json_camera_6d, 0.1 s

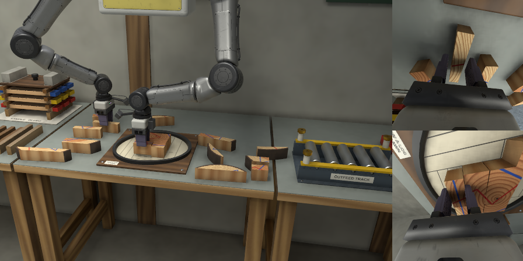R -205 41 1356, -2 92 40, 16 -39 90, 30. L -404 -44 1576, -1 92 40, -21 39 -90, 37. Base. Camera 1454, 2 -92 -40
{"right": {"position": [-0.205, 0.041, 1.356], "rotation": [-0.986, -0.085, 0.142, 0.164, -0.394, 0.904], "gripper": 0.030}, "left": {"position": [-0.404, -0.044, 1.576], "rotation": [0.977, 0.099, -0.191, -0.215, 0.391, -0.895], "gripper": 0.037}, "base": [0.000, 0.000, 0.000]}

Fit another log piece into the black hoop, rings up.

{"right": {"position": [-0.205, 0.042, 1.356], "rotation": [-0.986, -0.084, 0.143, 0.164, -0.394, 0.904], "gripper": 0.045}, "left": {"position": [-0.404, -0.043, 1.577], "rotation": [0.977, 0.100, -0.191, -0.215, 0.391, -0.895], "gripper": 0.014}, "base": [0.000, 0.000, 0.000]}
